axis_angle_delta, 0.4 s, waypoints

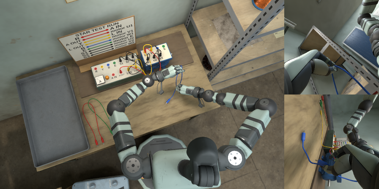R 495 -100 933, 59 20 -78, 3 96 28, 14, tips 13 21 104, 13 57 105, 5 36 62, -8 34 55. L 549 -99 1084, 21 -91 -36, -8 36 -93, 0, tips 12 -35 104, 14 -41 105, 6 -38 53, -8 -37 47. Base. Camera 147 166 2268, 24 -2 -97, -10 -100 0

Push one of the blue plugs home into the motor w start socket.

right position: 1.7 0.2 -0.3; rotation: -0.64 -0.77 0.02 0.5; thumb: 0.0 0.0 0.0; index: 0.0 0.0 0.0; middle: 0.0 0.0 0.0; ring: 0.0 0.0 0.0
left position: 0.0 0.1 0.1; rotation: 0.97 -0.24 0.04 0.5; thumb: 0.2 -1.6 -0.6; index: 0.3 1.4 -0.6; middle: 0.0 0.0 0.0; ring: 0.0 0.0 0.0
base: 0.0 0.0 0.0
